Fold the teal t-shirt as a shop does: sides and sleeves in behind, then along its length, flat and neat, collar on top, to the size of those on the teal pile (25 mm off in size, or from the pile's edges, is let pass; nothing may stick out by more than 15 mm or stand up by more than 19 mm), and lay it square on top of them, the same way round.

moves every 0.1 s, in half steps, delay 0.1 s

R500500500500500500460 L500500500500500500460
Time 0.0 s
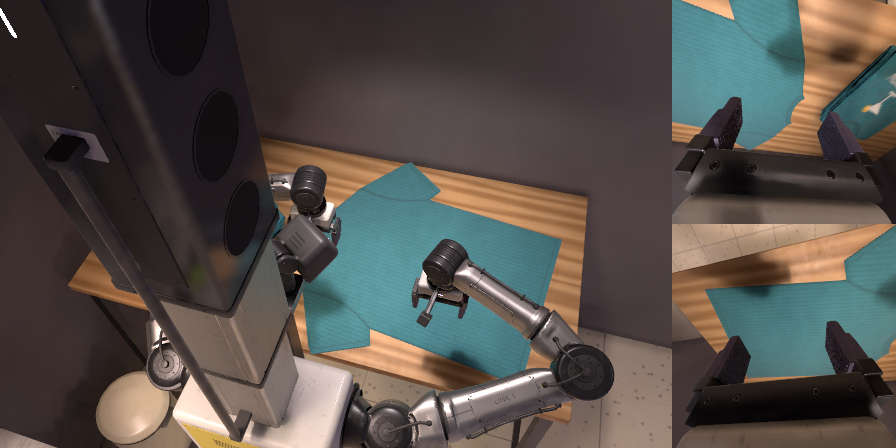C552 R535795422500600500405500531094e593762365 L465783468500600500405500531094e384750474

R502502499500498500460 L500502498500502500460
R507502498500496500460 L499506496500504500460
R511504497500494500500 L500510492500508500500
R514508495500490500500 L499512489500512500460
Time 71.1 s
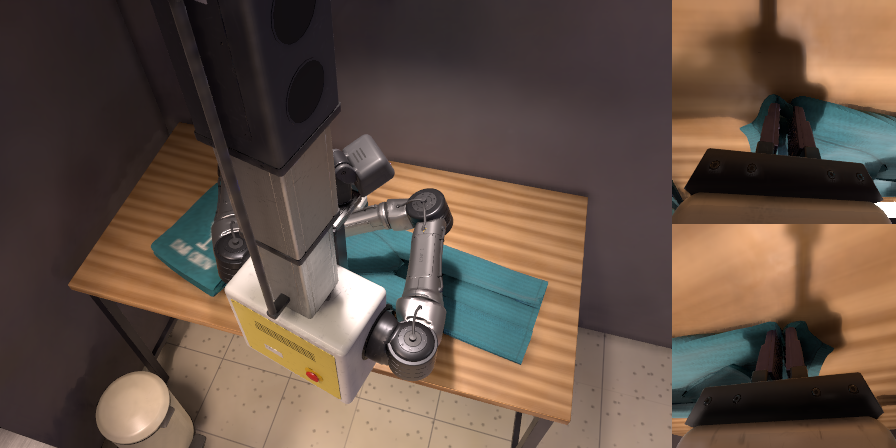C552 R461857490502600498411503546009e536783481 L486857538503600499588497454010e405794545

R500502498 L498502500
R501496496 L499498498500500502497
R503490495500500500497 L503492497
R505484495 L505484497
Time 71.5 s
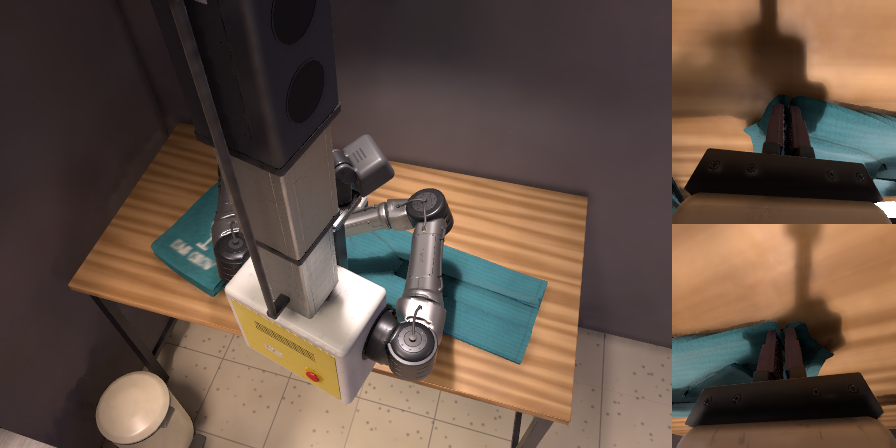C552 R461857490503600498411503546007e536783481 L486857537503600499588497454006e405793545

R509476496 L509476496
R512468495 L512470495500500500497
R516464492 L516464494
R519462490 L519460490
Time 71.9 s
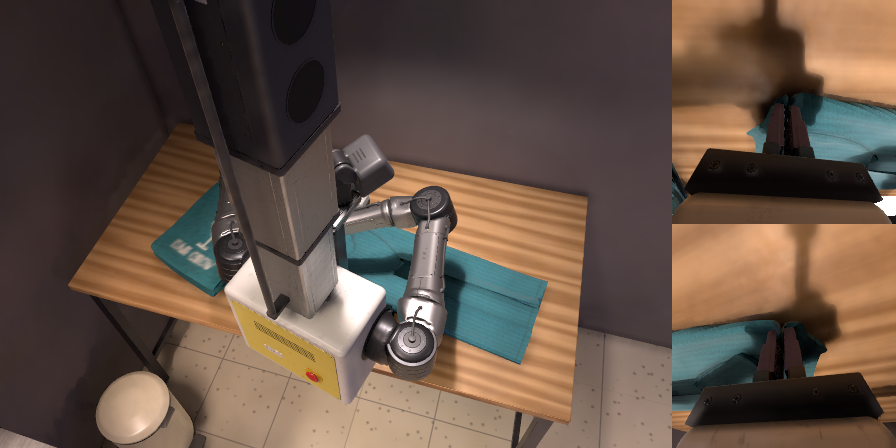C552 R463851489502600498411503546006e539779480 L488852536502600499588497454006e407791545

R524460487500500500500 L524460487
R527462484 L528460486
R531464483 L531462483
R533468482500500500500 L533466482
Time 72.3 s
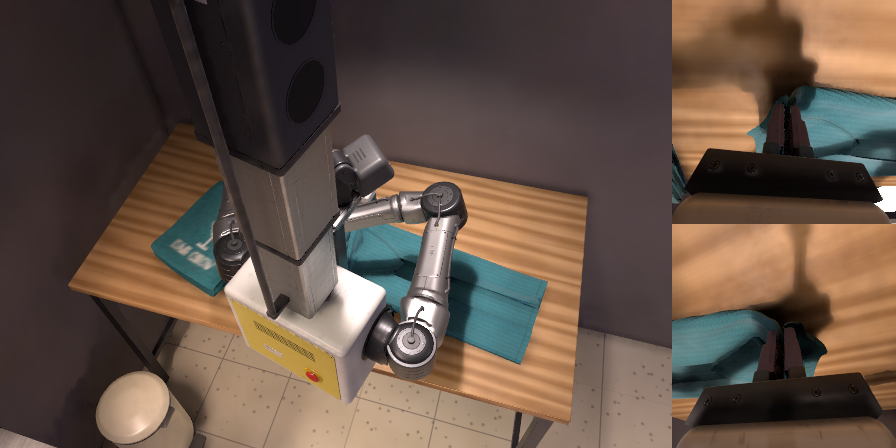C552 R468843486502600499411502546006e545774478 L493843534502600499589497454006e411788546

R536470480 L535470482
R538474481500500502500e540472479 L538474481501500502500
R538478479e543478478 L540478479
R541480477 L540480479
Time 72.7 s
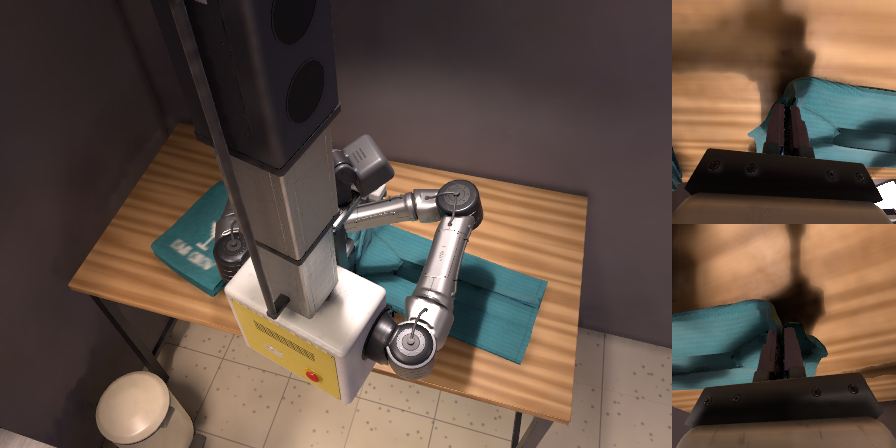C552 R476836482501600499411502546006e554768474 L500836530502600499589498454006e420785546

R541482477 L541482477e544486497
R543486478 L543484478e547484495
R543488478500500500500 L545488478
R543490476 L545490476
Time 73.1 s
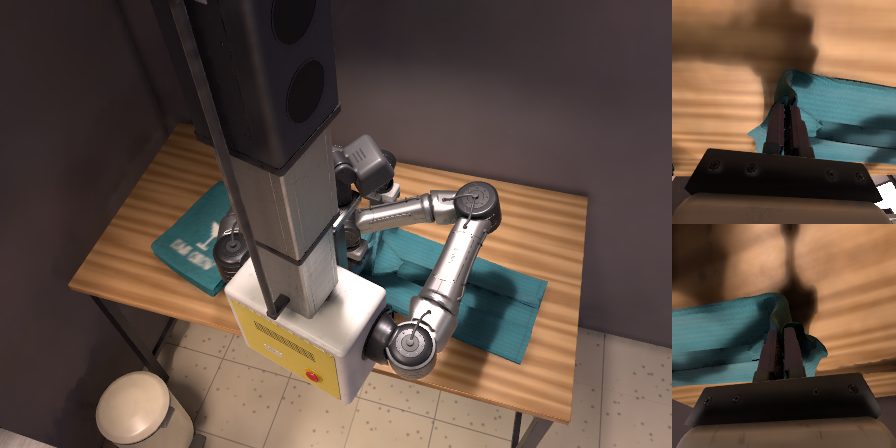C552 R485832477501600499411501546006e563765469 L510832525501600499589499454006e430782546

R543494476 L543492476
R545496476500500500500 L545494476
R545496476 L545496478
R545496476 L545498476
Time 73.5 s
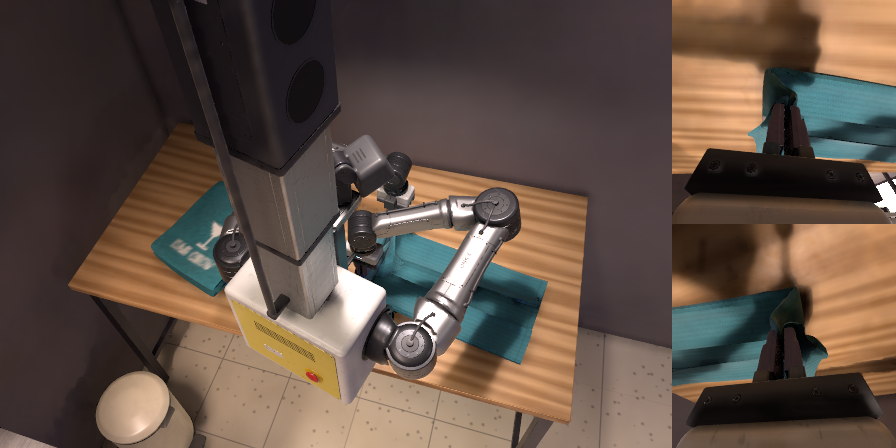C552 R495830472501600500411501546006e573764462 L520830520501600499589499454006e441781544

R543498476 L543498476
R543500476 L543500476501500502500
R543500478 L543500478
R543500478500500502500 L543500478
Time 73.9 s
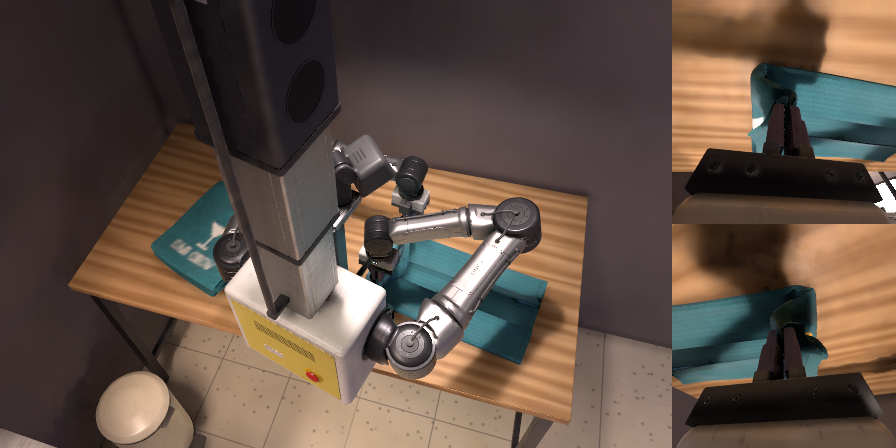C552 R505830467501600500411501546006e582763453 L529830515500600499589500454006e452781540

R536502480e533496459 L538502481e537496482
R531504483500500500500 L531502483
R524502487 L524502487
R519502490 L519502490
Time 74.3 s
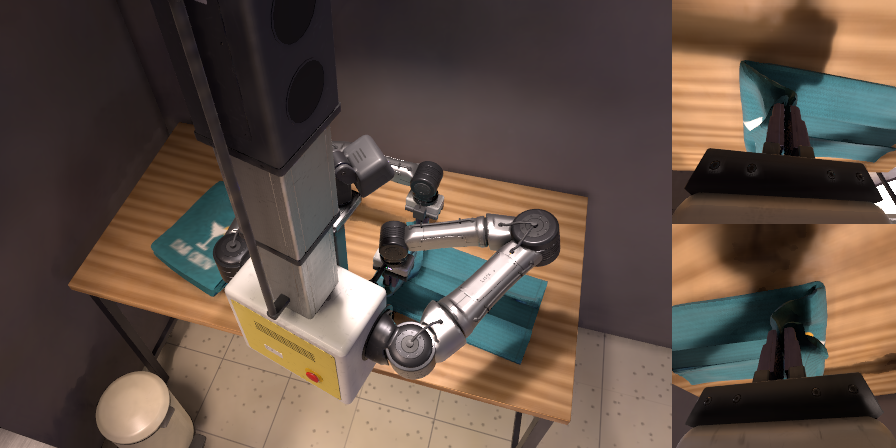C552 R514830462500600500411500546006e591763443 L539830510500600500589500454006e462781536

R514502493 L514502493
R510500494 L509500496
L504500499
hold
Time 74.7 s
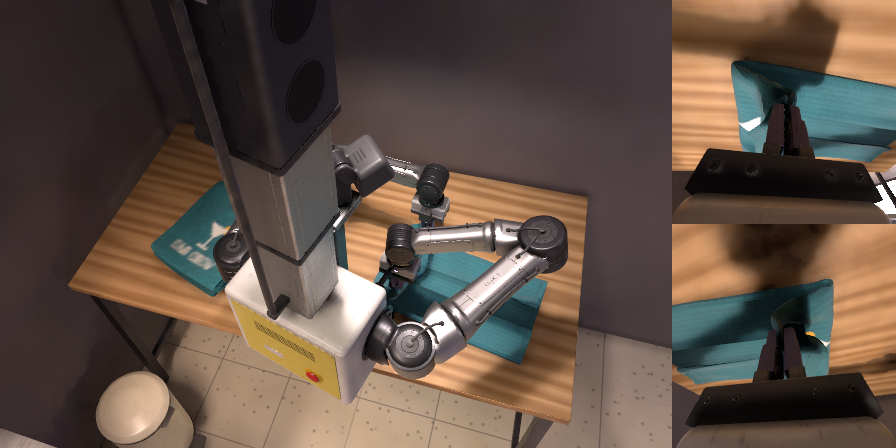C552 R517830461500600500411500546006e593763440 L541830509500600500589500454006e464781535

R500500500
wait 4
L500500502500498500500
R498500501 L498500501 B500500498
R498500501500498500500 L495500503 B500500497
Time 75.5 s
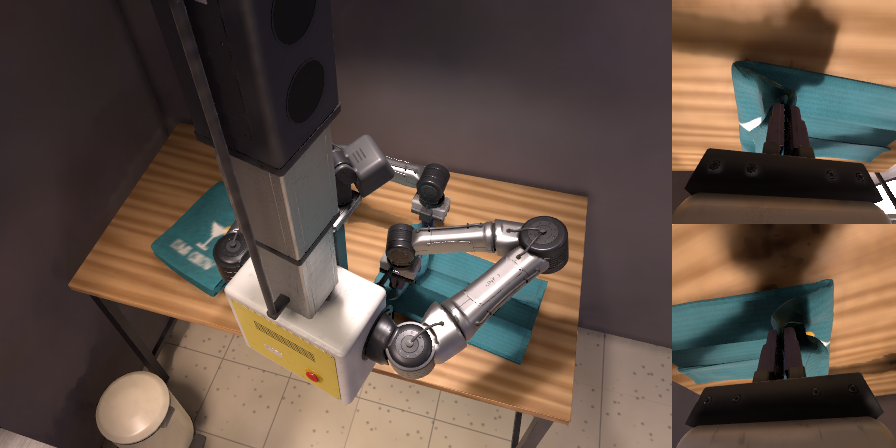C552 R517830461500600500411500546006e593763440 L541830509500600500589500454006e464781535

R498500501 L495500505 B500500496
R497500503500498500500 L495500505500498500500 B500500495
R495500505500498500500 L493500504 B500500494
R495500505500496500500 L490500508500498500500 B501500493
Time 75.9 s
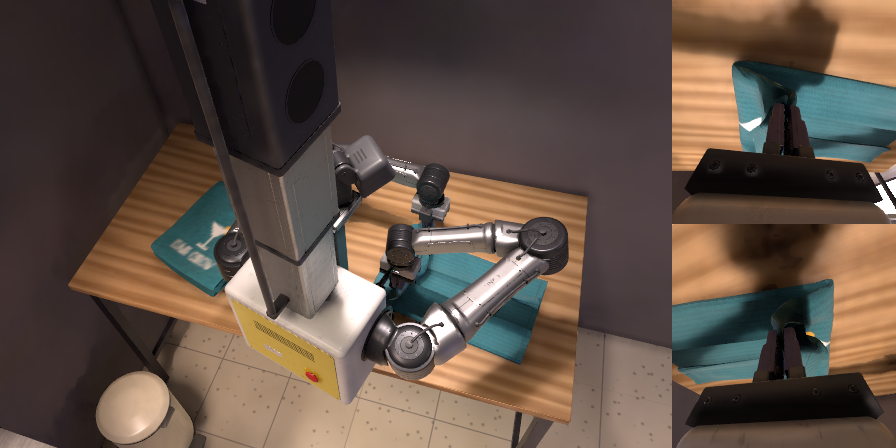C552 R517830461500600500411500546006e593763439 L541831509500600500589500454006e464782535

R495500505 L489500510500496500500 B501500492
R494500507500496500500 L489500510500496500500 B500500491
R492500506 L485500511500496500500 B500500490
R490500506500496500500 L483500510500496500500 B501501489
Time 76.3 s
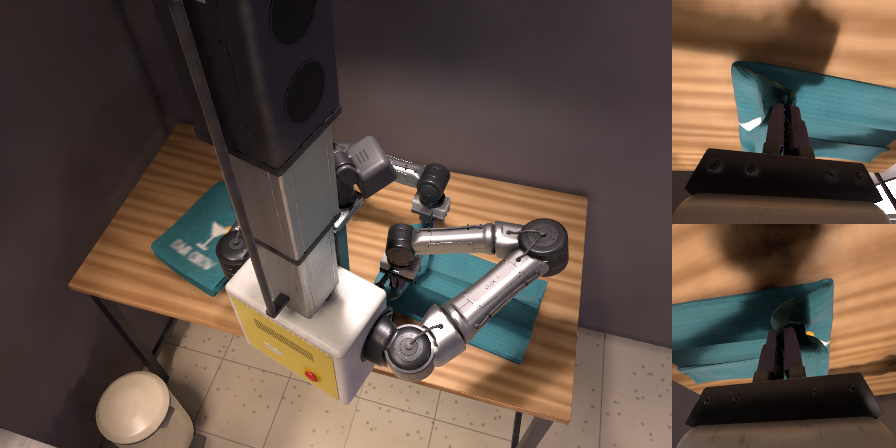C552 R517830461500600500411500546006e592763438 L542830509500600500589500454006e465782537

R492500508500494500500 L484498513500494500500 B501501488
R491500510500494500500 L482498516500494500500 B501500487
R492500508500494500500 L482500514500494500500 B501500486
R490500508500494502500 L480502514500494500500 B500500485
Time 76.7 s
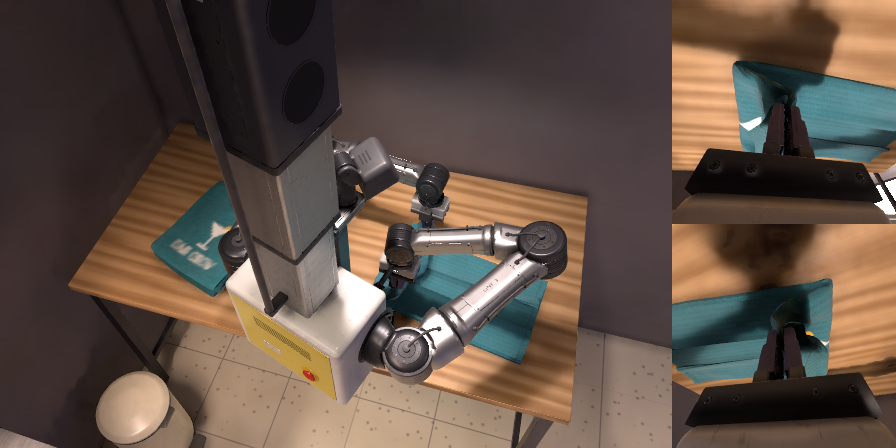C552 R517830461501600501411500546006e592763436 L541830509500600500589500454006e465782539

R487500511500494502500 L477500517500494500500 B500500484
R487500511500494500500 L477500517500494500500e476494515 B501500483
R489500512500494500500 L477500517500494500500e476492513 B501501482
R489500512500492500500 L477498519500492500500 B501501481
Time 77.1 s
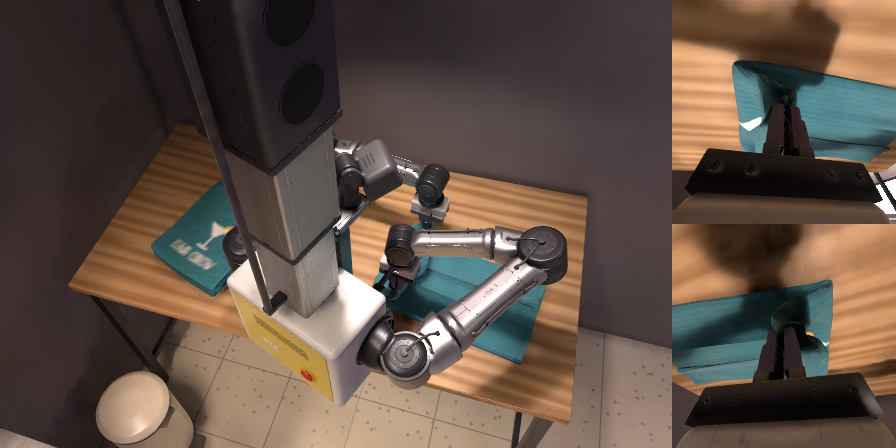C552 R516830461500600500411500546006e591764433 L541831509500600499589500454006e466781542

R484500513500492500500 L472500520500492500500 B501500481
R487500511500492500500 L474500520500492500500 B501500481
R486500513500492500500 L472500520500492500500 B501500480
R486500513500492500500 L472500522500492500500 B501501479
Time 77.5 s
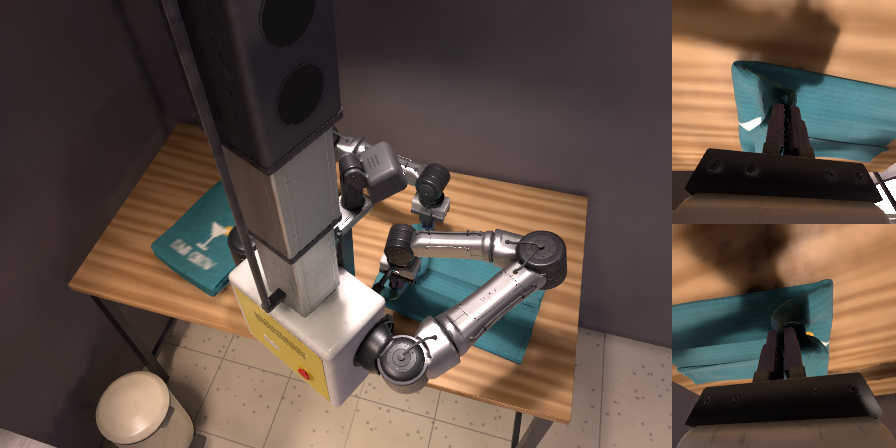C552 R517830461500600500411500546006e590764430 L541830509500600499589499454006e468781545

R486500513500492500500 L472500522500492502500 B501501478
R484500515500492500500 L470500521501492502500 B501500478
R486500515500492500500 L470500521500492500500 B501500478
R484500515500490500500 L470500521500492500500 B501501477
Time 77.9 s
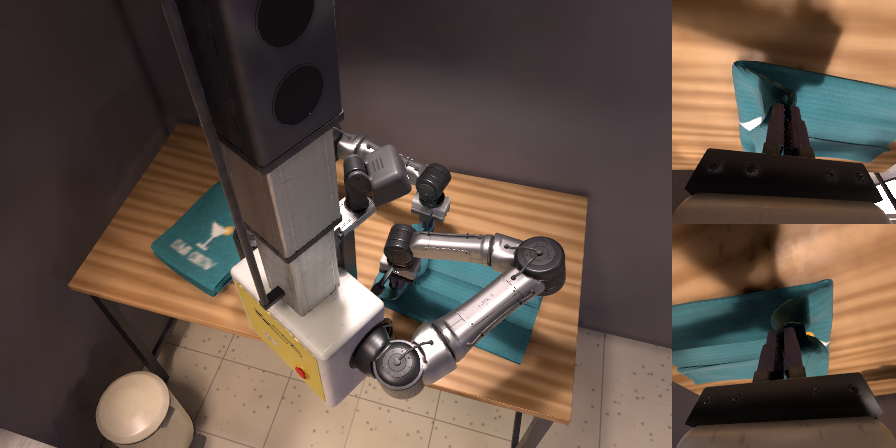C552 R517830461500600500411500546006e588764426 L541830509500600500589500454006e470781549

R482500514500490500500 L467500525500490500500 B501501476
R482500514500490500500 L467500525500490500500 B501500476
R486498515500490500500 L469500523500490500500 B501500476
R484498515500490500500 L469500523500490500500e463494518 B501501476
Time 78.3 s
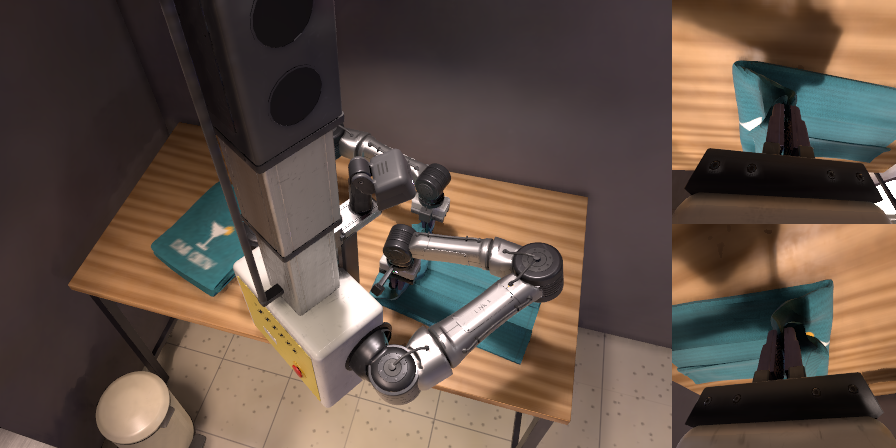C552 R517830461500600501411500546006e586764423 L541831509500600499589500454006e472782552

R482500516500490502500 L467500525500492500500e463494518 B501501476
R481502518500492502500 L467500527500492500500e464498514 B501501476
R486500515500492500500 L469500523500490500500e463500516 B501501475
R484500515500490500500 L468500523500490500500e461496515 B501501475
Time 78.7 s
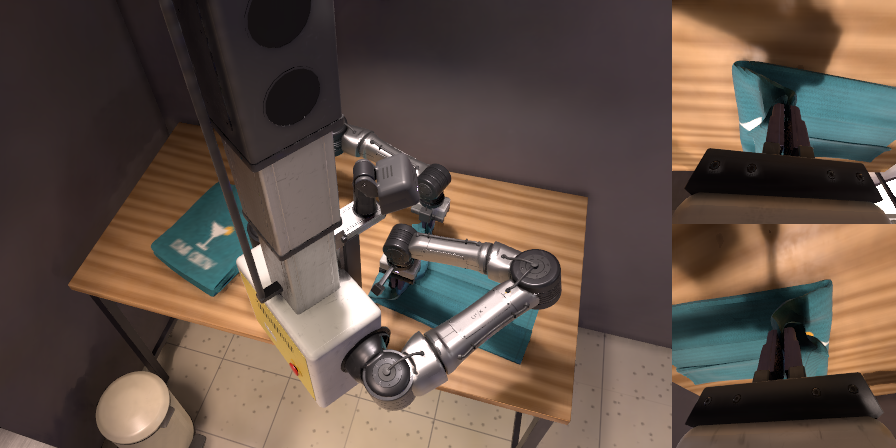C552 R516830461500600500411500546006e584765419 L541831509500600499589500454006e474781556

R484500515500490500500 L467500525500490500500e464498514 B501501475
R484500517500490500500 L467500527500490500500 B501500476
R484498517500490500500 L469498525500490500500 B501500476
R486500515500490500500 L469498523500490500500 B501501476
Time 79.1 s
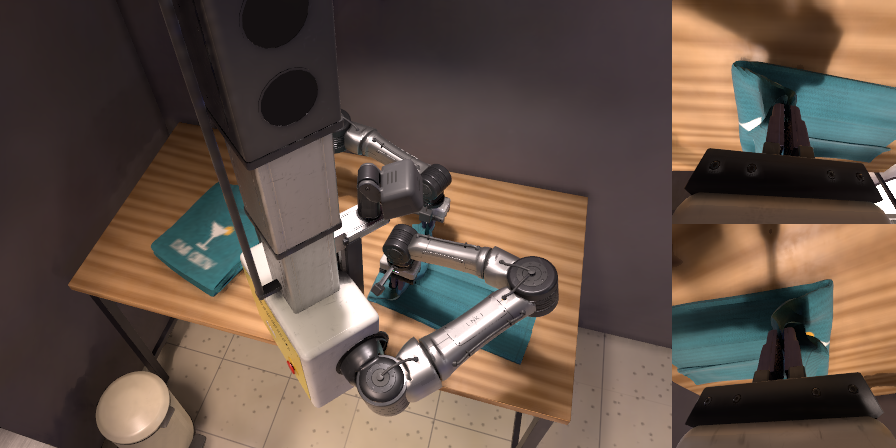C552 R517830461500600500411500546006e582765415 L541831509500600499589500454006e477781559

R484500515500490500500 L468500523502490500500 B501501476
R484500517500490500500 L467500525502492500500 B501501476
R486500515500492500500 L469500523500492500500 B501501476
R486500515500492500500 L471500524500490500500 B501501477
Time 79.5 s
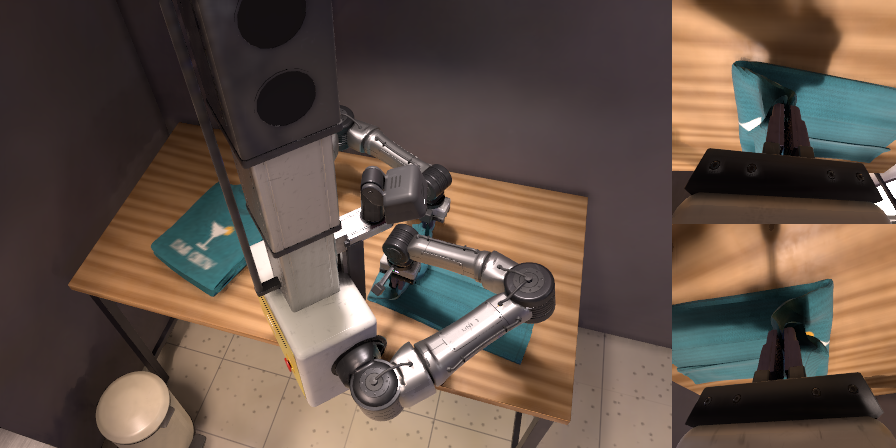C552 R517830461500600500411500546006e579766411 L541830509500600500589500454006e479781561

R486500515500490500500 L472500522500490500500 B500501477
R484500513500490500500e489494520 L470500521500492500500 B500500478
R484500513500492500500 L470500521500492500500 B501500478
R488500514500492500500 L474500520500492500500 B501501479
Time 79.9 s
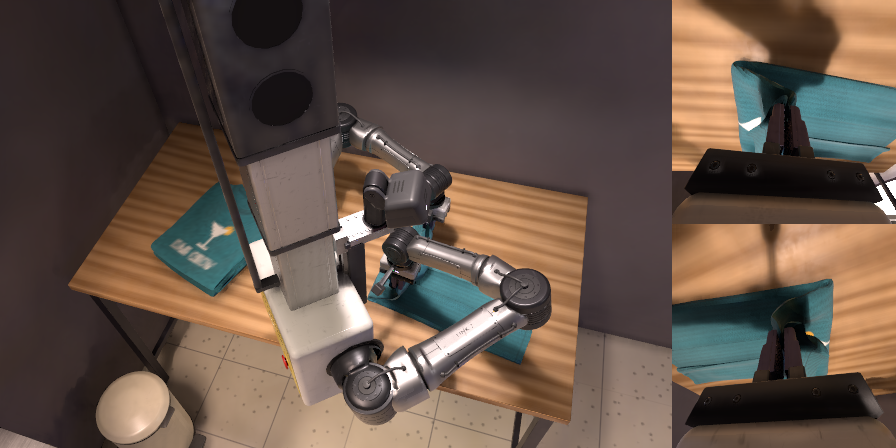C552 R517830461500600501411500546006e577765408 L541830508500600500589500454006e481781563

R488500516500492500500 L474500522500492502500 B501501479
R484500513500492500500 L474500522500492502500 B500501480
R487500511500492500500 L475500518500492500500 B500501481
R487500511500492500500 L475500518500492500500 B501500481
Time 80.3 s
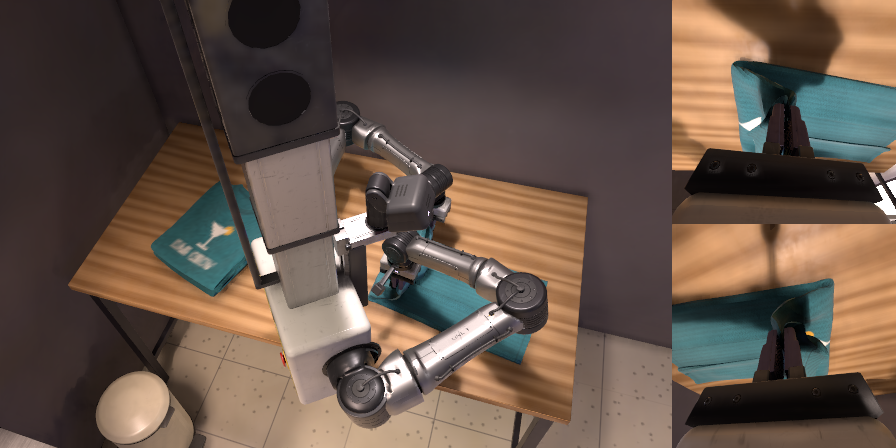C552 R517830461500600501411500546006e574765405 L542830509500600500589500454006e483781565

R491500512500494500500 L479500517500494500500 B501500482
R491500510500494500500 L479500517500494500500 B500501483
R489500510500494500500 L477500517500494500500 B500501484
R487500511500494502500 L479500517500494500500 B500500484
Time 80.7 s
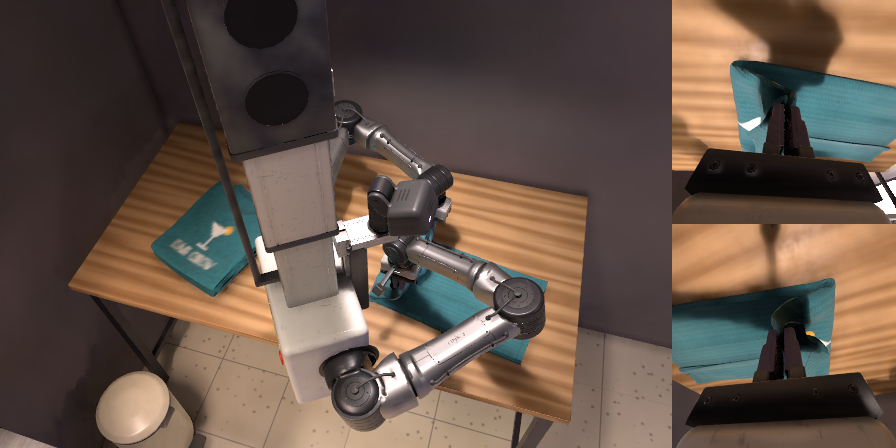C552 R517830460501600501411500546006e572766403 L542830508500600500589500454006e484781567

R494498509498494500500 L484500515500494500500 B500500485
R494498509500494500500 L484500513500494500500 B501501486
R492500508500494500500 L484500513500496500500 B501501488
R492500508500496500500 L484500513500496500500 B500500489
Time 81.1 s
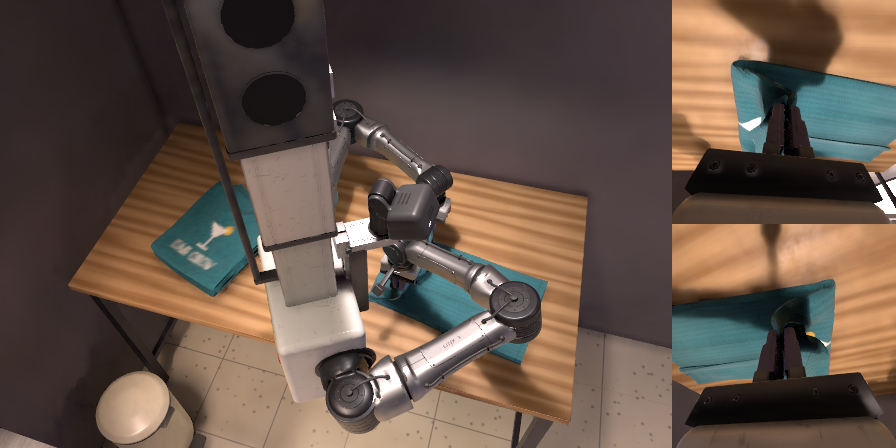C552 R517830460500600500411500546006e570766401 L542831508500600500589500454006e486781568

R492500506500496500500 L485500511500496500500 B500500489
R493500504500496500500 L488500507500496500500 B500500490
R497500505 L491500510500496500500 B500501491
R496500507500498500500 L491500510 B500501492
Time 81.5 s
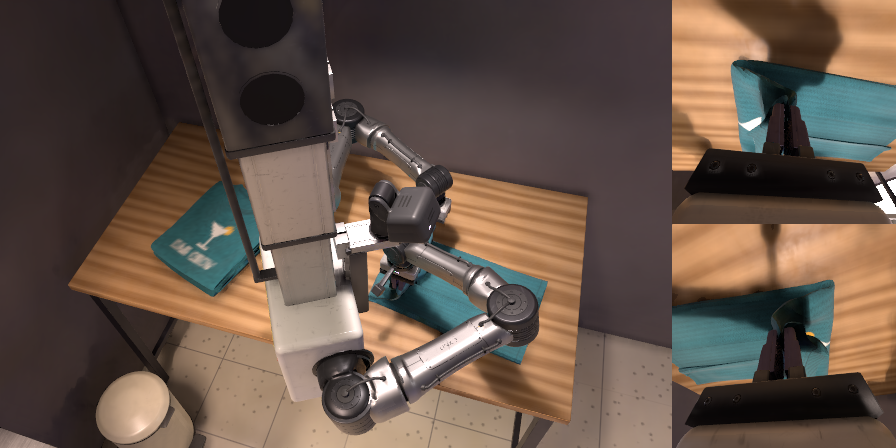C552 R517830460500600500411500546006e569766399 L542831508500600499588500453006e486782568

R495500505500496500500 L490500508500498500500 B500500493
R497500503 L493500504 B500500495
R498500501 L495500503500498500500 B500500496
B500500497
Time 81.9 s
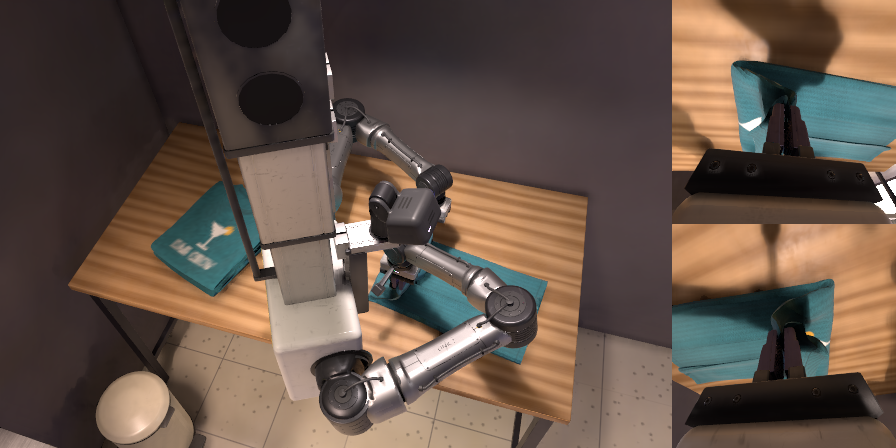C552 R517830460500600500411500546006e568766399 L542831508500600499588500453006e486782569

L497498503 B500500498
hold
R500500500500498500500 L500500500
hold
